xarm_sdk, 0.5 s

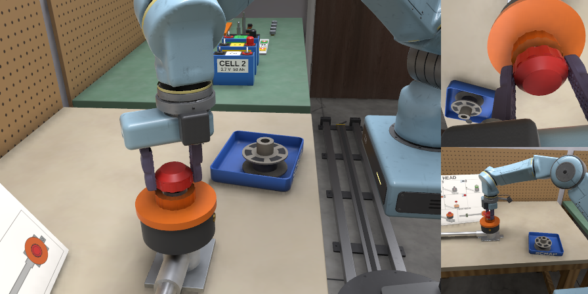R 496 460 146, 0 1 -100, 90 44 0, 47. Camera 382 917 426, 14 -87 -46, -99 -14 -3
arm.set_servo_cartesian([496.1, 459.8, 146.2, 179.9, -0.7, 116.3])
arm.set_gripper_position(551)

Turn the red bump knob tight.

arm.set_servo_cartesian([497.4, 481.5, 147.2, 180.6, -0.4, 57.6])
arm.set_gripper_position(442)
